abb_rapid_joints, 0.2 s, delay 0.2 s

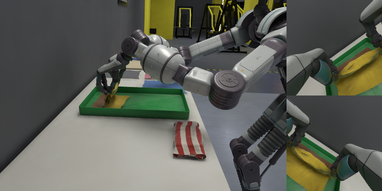R joints 88 12 -55 82 25 -85 49, 885 75 116, 6 0 -100, 100 3 6, 0, tips 21 47 154, 29 61 154, 6 61 152. L joints 82 41 -46 89 43 -73 30, 893 276 104, 5 0 -100, -100 5 -5, 0, tips 21 -47 153, 31 -64 155, 6 -61 154. Torso joints 451. Base. Camera 639 1406 465, 7 -95 -32, -100 -8 2
T_ROB_R: MoveAbsJ [88.2,11.7,-55.4,82.5,25.2,-85.4,49.3], vmax, fine, tool0;
T_ROB_R: g_MoveTo 0.0;
T_ROB_R: Set_thumb [20.7,46.5,153.8];
T_ROB_R: Set_index [28.7,61.2,154.2];
T_ROB_R: Set_middle [6.0,60.7,152.2];
T_ROB_L: MoveAbsJ [81.6,41.4,-45.7,88.8,43.0,-72.7,30.4], vmax, fine, tool0;
T_ROB_L: g_MoveTo 0.0;
T_ROB_L: Set_thumb [21.2,-47.2,153.2];
T_ROB_L: Set_index [30.9,-63.8,155.3];
T_ROB_L: Set_middle [5.6,-61.5,153.8];
Set_torso [451.4];
Set_base [0.0,0.0,0.0];

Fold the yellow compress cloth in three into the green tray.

T_ROB_R: MoveAbsJ [85.8,13.8,-57.2,87.8,22.7,-85.2,52.6], vmax, fine, tool0;
T_ROB_R: Set_thumb [22.9,66.8,147.0];
T_ROB_R: Set_index [28.6,49.5,149.4];
T_ROB_R: Set_middle [6.1,59.0,151.3];
T_ROB_L: MoveAbsJ [77.6,43.9,-45.0,93.7,40.8,-70.2,33.3], vmax, fine, tool0;
T_ROB_L: Set_thumb [22.8,-65.2,147.1];
T_ROB_L: Set_index [29.2,-49.0,149.1];
T_ROB_L: Set_middle [6.4,-57.7,152.0];
Set_torso [450.4];
Set_base [0.1,0.0,0.0];
